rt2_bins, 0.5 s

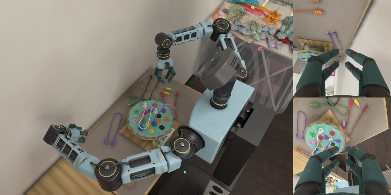R 389 -137 302, -22 16 -96, -55 -84 -1, 13, tips 19 -15 131, 19 15 131, -19 15 131, -19 -15 131. L 555 338 222, 10 -57 -82, 98 17 -1, 14, tips 19 15 131, 19 -15 131, -19 -15 131, -19 15 131. Base. Camera -92 681 1360, 36 -49 -79, -80 -60 0

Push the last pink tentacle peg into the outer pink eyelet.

0 97 82 86 134 136 60 224 128 128 128 128 128 128 128 128 128 128 128 128 128 128 128 128 128 128 223 128 128 128 128 128 128 128 128 128 128 128 128 128 128 128
